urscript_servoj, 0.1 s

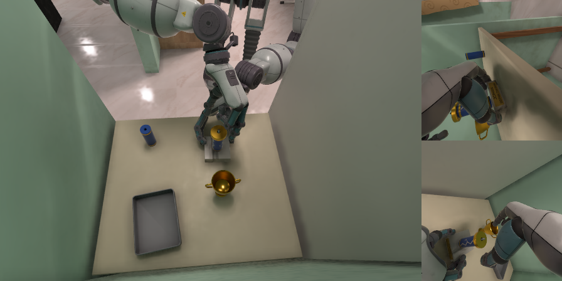R joints 106 30 -95 110 39 -62 33, 722 64 186, 33 -21 -92, 60 80 4, 61, tips 21 3 153, 22 114 155, 8 54 93. L joints 26 16 -25 114 6 -42 -63, 694 56 30, 84 25 -48, -28 96 1, 81, tips 21 -8 153, 29 -112 155, 5 -107 154. Torso joints 468. Base. Camera 1065 111 723, -46 -10 -88, -24 97 2
servoj([1.8475, 0.5257, -1.6522, 1.9226, 0.6891, -1.0739, 0.5784]) # right
rq_move(124) # right
set_thumb([0.021, 0.003, 0.153]) # right
set_index([0.022, 0.114, 0.155]) # right
set_middle([0.008, 0.054, 0.093]) # right
servoj([0.4580, 0.2730, -0.4410, 1.9957, 0.1117, -0.7327, -1.0923]) # left
rq_move(81) # left
set_thumb([0.021, -0.008, 0.153]) # left
set_index([0.029, -0.112, 0.155]) # left
set_middle([0.005, -0.107, 0.154]) # left
set_torso([0.468])
set_base([0.000, 0.000, 0.0000])

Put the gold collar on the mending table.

servoj([1.8608, 0.5206, -1.6618, 1.9196, 0.6956, -1.0762, 0.5803]) # right
set_index([0.022, 0.113, 0.155]) # right
set_middle([0.009, 0.055, 0.092]) # right
servoj([0.4597, 0.2741, -0.4414, 1.9919, 0.1173, -0.7297, -1.0914]) # left
rq_move(113) # left
set_thumb([0.029, -0.040, 0.150]) # left
set_index([0.029, -0.090, 0.154]) # left
set_middle([0.005, -0.096, 0.152]) # left
set_torso([0.466])
